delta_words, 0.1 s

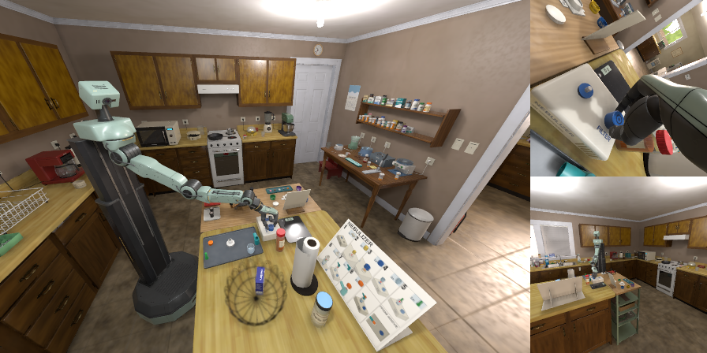R 47 825 830, 14 95 -27, 92 -2 39, 17, tips 16 30 148, 21 78 150, 8 54 76, -13 52 67. Base. Camera 1822, 1 49 87, 100 -1 0

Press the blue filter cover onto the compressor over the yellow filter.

R left 1 near 1 tipaway 0 close 13t499499500i500500500m500499501r500500500 B500500500
